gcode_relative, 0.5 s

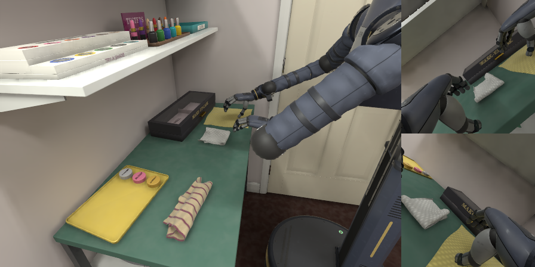R 558 -225 535, 45 24 -86, 76 41 51, 70, tips 15 4 124, 21 89 126, 4 89 125, -12 90 122, -28 92 108. L 441 -34 533, 56 0 -83, -83 0 -56, 70, tips 15 -4 124, 21 -89 126, 4 -89 125, -13 -90 122, -28 -92 108. Base. Camera 230 784 1021, 40 -77 -50, -90 -44 -6

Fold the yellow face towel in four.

T1 G91 G1 X-12.3 Y-21.8 Z-9.3 A1.9 B-3.1 C2.4 S69.7
T2 G91 G1 X-5.1 Y-15.8 Z-8.2 A-0.1 B-0.9 C5.0 S70.1
